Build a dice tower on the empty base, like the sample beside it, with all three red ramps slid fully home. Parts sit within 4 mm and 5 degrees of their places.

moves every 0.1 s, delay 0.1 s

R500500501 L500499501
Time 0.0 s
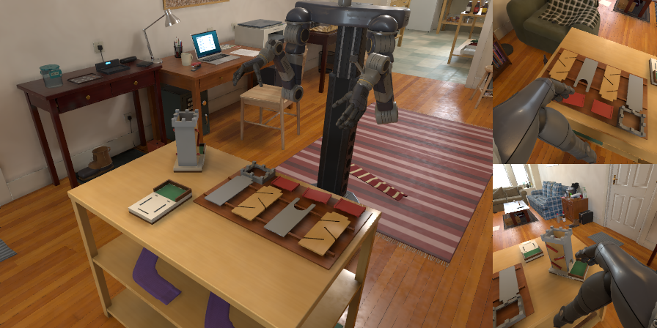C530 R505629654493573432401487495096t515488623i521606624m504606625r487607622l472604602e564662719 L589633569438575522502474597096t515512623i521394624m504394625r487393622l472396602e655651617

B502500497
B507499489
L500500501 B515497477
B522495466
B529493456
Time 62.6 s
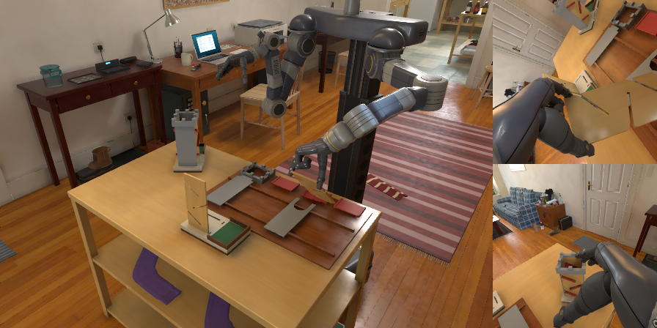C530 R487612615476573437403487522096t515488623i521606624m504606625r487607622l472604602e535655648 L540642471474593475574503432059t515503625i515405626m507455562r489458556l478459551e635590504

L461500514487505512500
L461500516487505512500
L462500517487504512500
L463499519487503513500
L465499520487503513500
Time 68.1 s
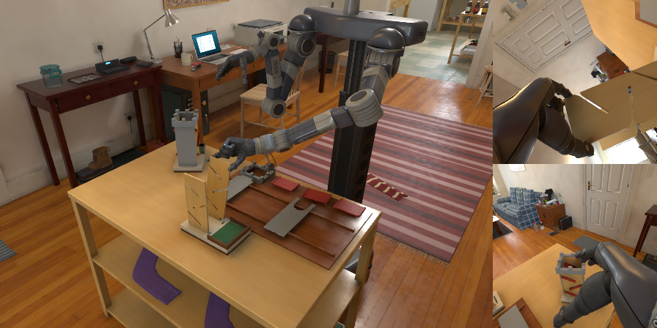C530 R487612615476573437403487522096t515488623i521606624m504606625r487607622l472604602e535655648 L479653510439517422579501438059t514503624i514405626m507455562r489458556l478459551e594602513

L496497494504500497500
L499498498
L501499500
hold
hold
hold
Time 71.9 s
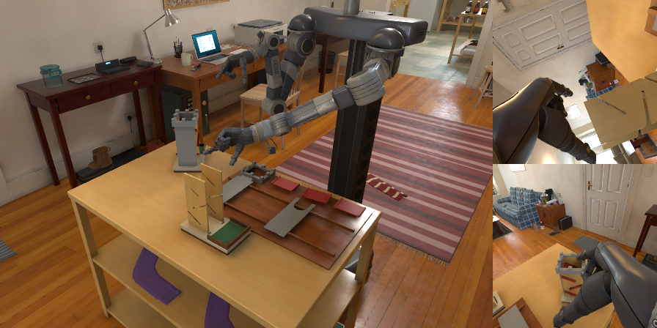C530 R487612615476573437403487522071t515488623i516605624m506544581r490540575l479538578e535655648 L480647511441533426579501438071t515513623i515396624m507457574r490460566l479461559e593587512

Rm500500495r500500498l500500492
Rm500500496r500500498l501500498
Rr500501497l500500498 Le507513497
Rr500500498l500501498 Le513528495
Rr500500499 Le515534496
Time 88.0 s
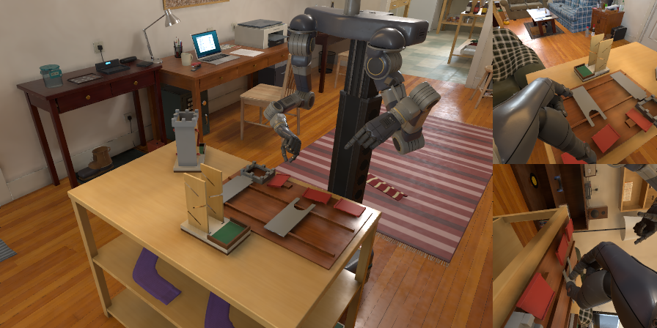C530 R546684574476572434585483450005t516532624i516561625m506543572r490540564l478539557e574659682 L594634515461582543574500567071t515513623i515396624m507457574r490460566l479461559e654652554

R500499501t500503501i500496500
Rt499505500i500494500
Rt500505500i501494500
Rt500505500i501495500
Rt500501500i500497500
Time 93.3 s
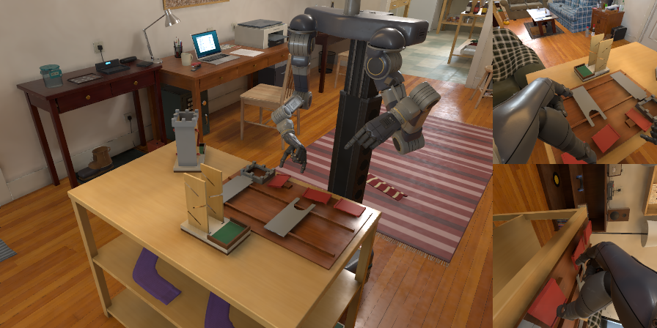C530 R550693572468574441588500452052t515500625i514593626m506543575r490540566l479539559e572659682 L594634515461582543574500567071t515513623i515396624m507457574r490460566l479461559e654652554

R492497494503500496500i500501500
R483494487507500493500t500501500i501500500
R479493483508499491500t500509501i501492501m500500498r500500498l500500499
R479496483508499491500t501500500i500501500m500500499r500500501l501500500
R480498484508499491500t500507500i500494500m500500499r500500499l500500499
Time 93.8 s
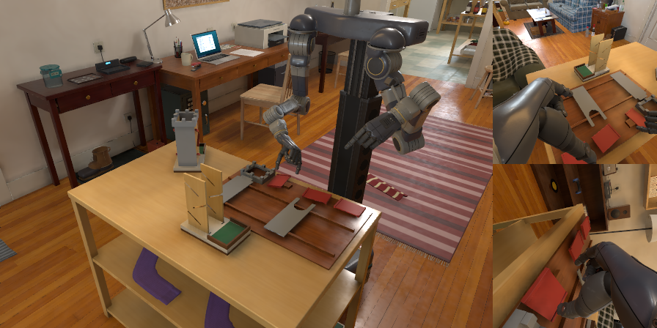C530 R542691565478583449588494452046t515505625i515589627m506543573r490540565l479539559e566662666 L594634515461582543574500567071t515513623i515396624m507457574r490460566l479461559e654652554

R481500486507499491500t500497499i500502499m500500501r500500501l500500501
R482502486507499492500t500504500i500497500m500501500r500500499l501500500
R483504486507499492500t500496499i500503499m500500501r500500501l500500501
R484504487506500493500
R486503489505500494500
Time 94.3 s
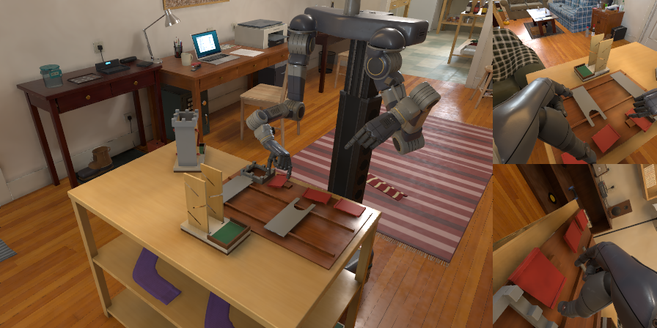C530 R533693557493592461587487452048t515504624i515590625m506543574r490540566l478539560e556660647 L594634515461582543574500567071t515513623i515396624m507457574r490460566l479461559e654652554

R492501495
R498499499501500499500
hold
hold
R501507501
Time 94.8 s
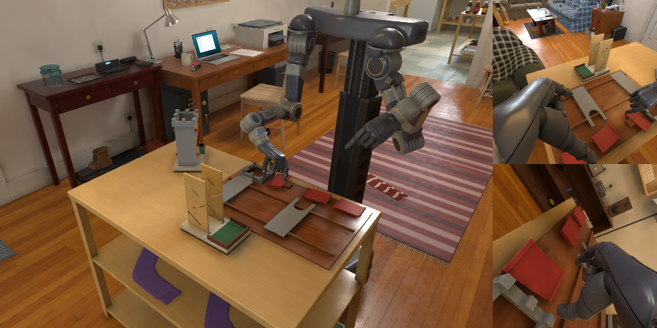C530 R531694556496593464587486452050t515502624i515591625m506543574r490540566l478539560e553659644 L594634515461582543574500567071t515513623i515396624m507457574r490460566l479461559e654652554

R501514501
R501515501499500501500
R501512502
R501511502
R500510501
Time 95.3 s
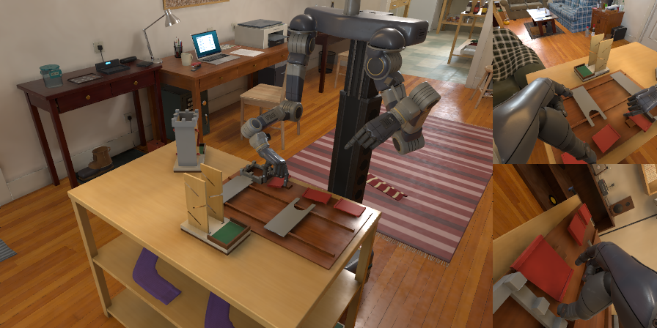C530 R532701556495593463587486452049t515502624i515591625m506543574r490540566l478539560e554659645 L594634515461582543574500567071t515513623i515396624m507457574r490460566l479461559e654652554

R500506501
R500502501500500500500
hold
hold
Rt501506500i500495500
Rt501507500i500494500
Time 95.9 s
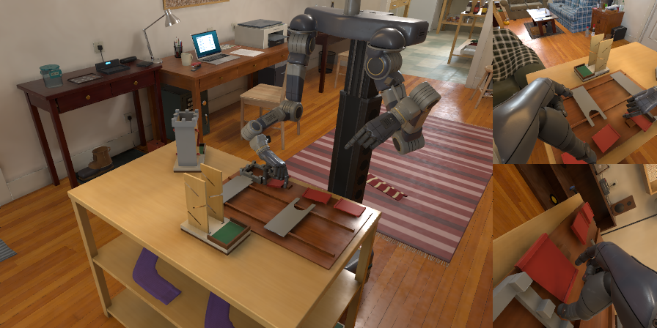C530 R532702556494593464587487452048t514503624i515590625m506543574r490540566l478539560e554659645 L594634515461582543574500567071t515513623i515396624m507457574r490460566l479461559e654652554

Ri500494500
Rt501507500i500494500
Ri500494500
Rt501503501i500498500
Rt502509501i501493500m500500499r500500499l501500499
Rt502516500i501486499m500500497r500500497l501500497
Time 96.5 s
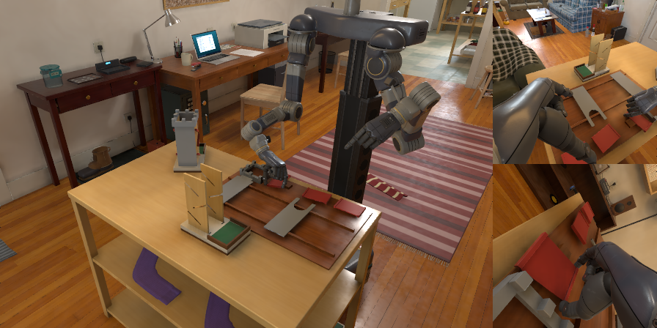C530 R531702556494593464587486452041t514507624i515583625m506543574r490540566l478539560e554659645 L594634515461582543574500567071t515513623i515396624m507457574r490460566l479461559e654652554

Rt502520498i501482498
Rm500500497r500500497l501500497
Rt502519498m500500497r500500497
Rm500500497r500500497l501500498
Rm500500497r500500497l500500498
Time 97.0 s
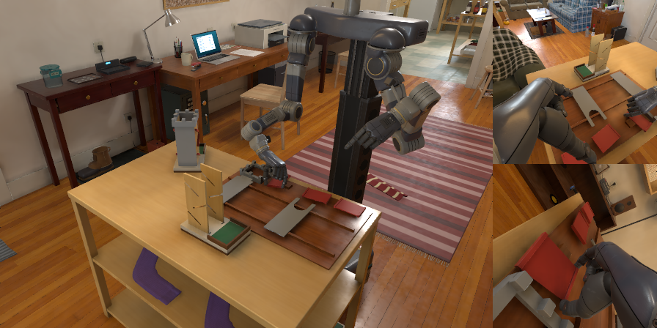C530 R531702556494593464587487452039t514509624i515582625m506543570r490540562l479539556e554659645 L594634515461582543574500567071t515513623i515396624m507457574r490460566l479461559e654652554

hold
R501499500501500501500m500500497r500501497l500500498
R502498499501500503500
R503497498501500503500m500500497l500501498
R503497499502500503500m500501498r499501498
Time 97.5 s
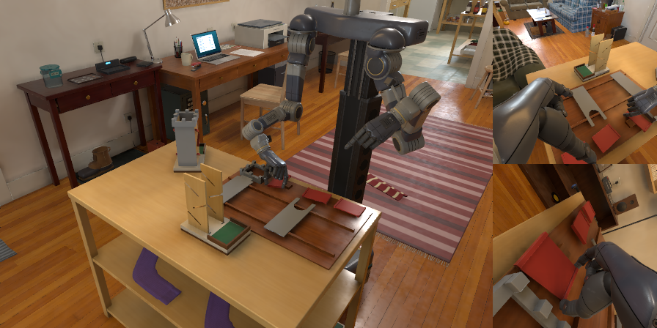C530 R532701555491593465587490452032t513514624i515579625m506544565r490541558l479540552e554659645 L594634515461582543574500567071t515513623i515396624m507457574r490460566l479461559e654652554

R503499499503500503500t503518498i502482497m500501498l500501499
R503499498502500504500
R504499497501500504500t502520497m500501499r500502499l500501499
R504499497502500503500
R504498497502500503500
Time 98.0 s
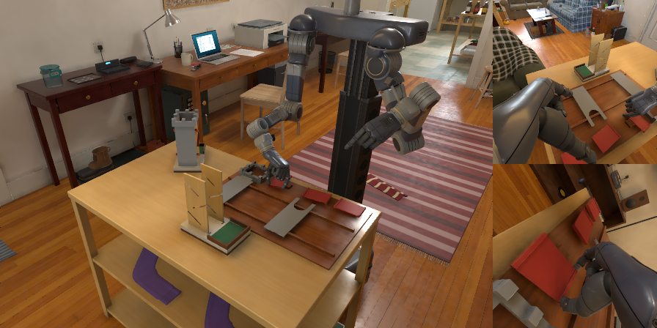C530 R533701553485594469588498452033t514513624i515577625m506545563r490543556l478541551e554659644 L594634515461582543574500567071t515513623i515396624m507457574r490460566l479461559e654652554

R504499497502500504500
R506499494501500504500t501519497
R507500492501500503500
R507501492501500502500
R507501493
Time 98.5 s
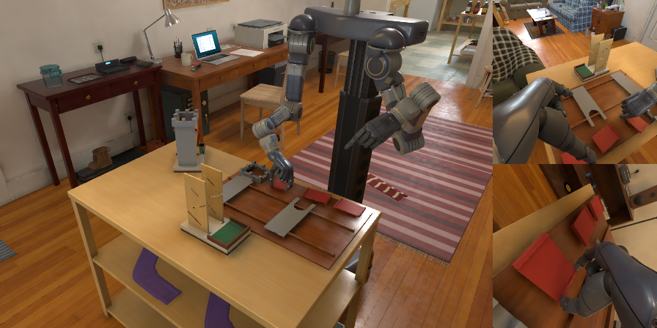C530 R536701549479594472587505452024t515519624i516571624m506545563r490543556l478541551e554658642 L594634515461582543574500567071t515513623i515396624m507457574r490460566l479461559e654652554

R505501497t501516497i501486497
R501500500500500500500t501508499i500493499
R500499501t500497502i499504502m500499503r500499502l500499501
Rt499479504i498522505m500499505r500498506l501499503
Rt499468503i498532503m500497508r500499506l501498507
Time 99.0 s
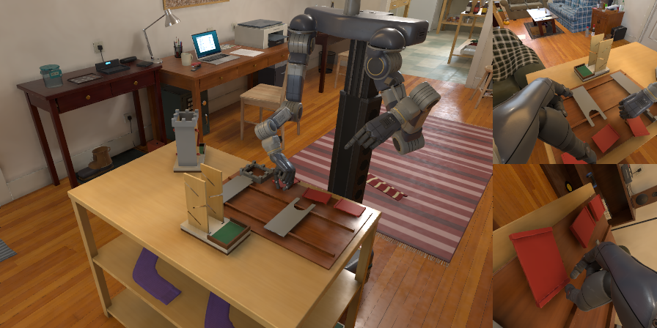C530 R537702548479594472588505452013t515527624i516567625m506544565r490542558l478540552e554658641 L594634515461582543574500567071t515513623i515396624m507457574r490460566l479461559e654652554

Rt500474501i500526501m500499508r500499507l501499505
Ri500513499m500500506r500499505
Rl500500502
hold
R500498501l500500502
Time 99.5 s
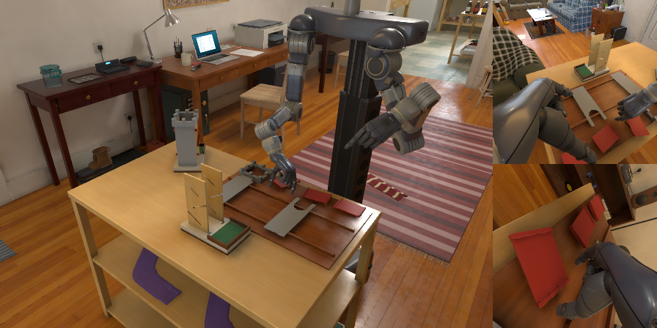C530 R537702548479594472588505452051t515501625i515592625m506543574r490540566l479539558e554658641 L594634515461582543574500567071t515513623i515396624m507457574r490460566l479461559e654652554

R500489501
R500479502
R503477508498500501500
R507481514495500502500
R511489521492500503500
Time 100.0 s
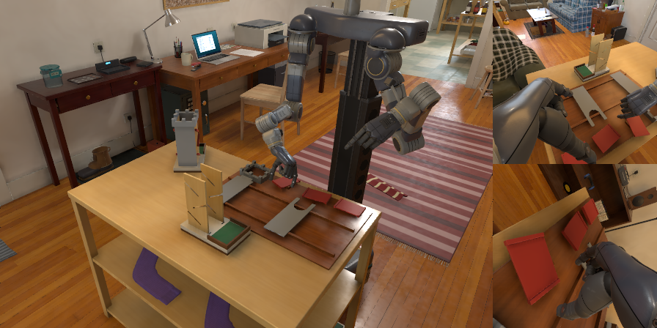C530 R539692552477592467587504452052t515501625i515592625m506543574r490540566l479539559e556659644 L594634515461582543574500567071t515513623i515396624m507457574r490460566l479461559e654652554

R513497526490499504500
R514501528489499504500
R514502528489500504500
R514502528489500504500
R515502527489499504500
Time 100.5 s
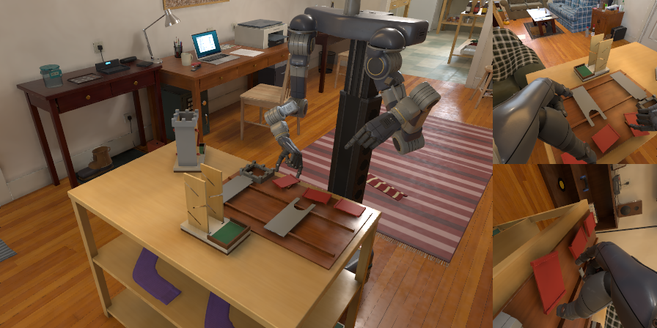C530 R546692565471582451588502452052t515501625i515592625m506543574r490540566l479539559e566662668 L594634515461582543574500567071t515513623i515396624m507457574r490460566l479461559e654652554

R513502524490499504500
R511502520491500503500
R506501512
R502500505
R500500501500500500500
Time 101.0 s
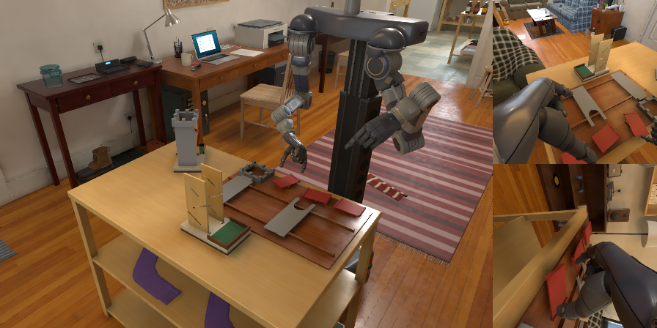C530 R550692572468574441588499452052t515501625i515592625m506543574r490540566l479539559e572659682 L594634515461582543574500567071t515513623i515396624m507457574r490460566l479461559e654652554

hold
R501499501500501500500
R504496501500506500500
R509492501500511500500e499496513
R512489501500515501500
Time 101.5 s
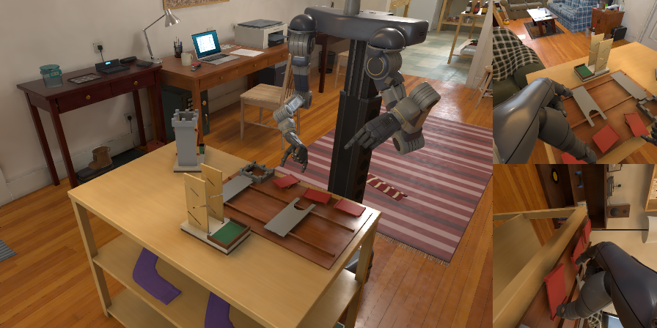C530 R552691572463575445583500444052t515501625i515592625m506543574r490540566l479539559e572658685 L594634515461582543574500567071t515513623i515396624m507457574r490460566l479461559e654652554

R514487500500518501500
R514486500500519500500
R513488500499518500500
R510496499499518500500
R507505498500516500500
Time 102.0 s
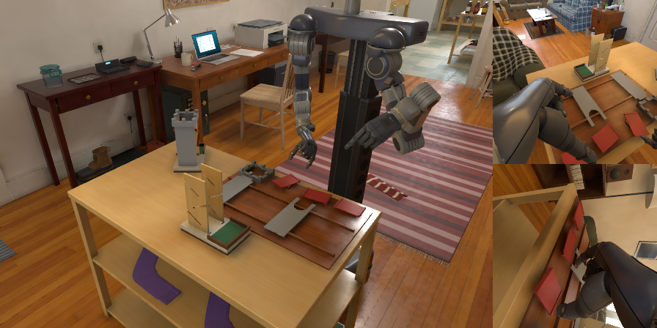C530 R558686572447574460560500420052t515501625i515592625m506543574r490540566l479539559e574657688 L594634515461582543574500567071t515513623i515396624m507457574r490460566l479461559e654652554

R501515497500509500500
R497521498
R496515500500501500500
R498505501
hold
